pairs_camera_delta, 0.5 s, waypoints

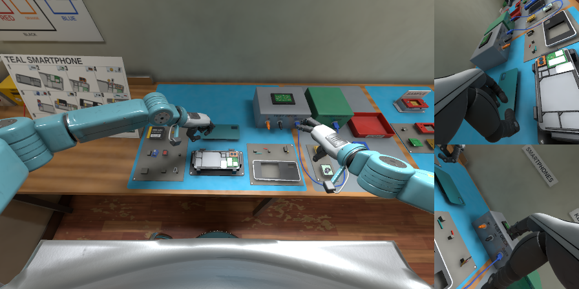R 295 -8 546, 6 11 99, -36 -93 12, 96, tips 15 -12 123, 21 106 124, 4 106 125. L -55 -29 634, 4 53 85, -84 47 -26, 7, tips 17 -31 107, 18 -62 108, 6 -44 74. Base. Head 0 58. Camera 586, 0 -53 -85

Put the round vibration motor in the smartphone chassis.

R: position x=+0 y=+0 z=+0 rotation rx=+0.0 ry=+0.0 rz=+0.1 | L: position x=-126 y=-35 z=+58 rotation rx=+1.5 ry=-17.0 rz=-26.9 grip=-1 thumb thumb_x=+0 thumb_y=+0 thumb_z=+0 index index_x=+1 index_y=+0 index_z=+0 middle middle_x=+0 middle_y=+0 middle_z=+0 | base forward=+0 left=+0 turn_left=+0.0 | head pan=+0.0 tilt=-0.1
